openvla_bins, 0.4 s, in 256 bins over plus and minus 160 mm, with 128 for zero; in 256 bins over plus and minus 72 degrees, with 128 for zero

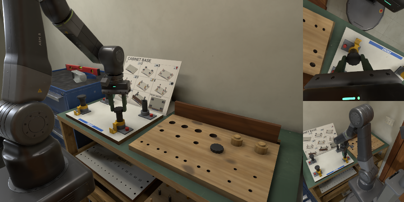R -142 32 802, 4 93 37, -99 -2 16, 44. Base. Camera 443, -4 -93 -37

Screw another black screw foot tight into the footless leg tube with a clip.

128 128 128 128 126 127 137 128 128 128
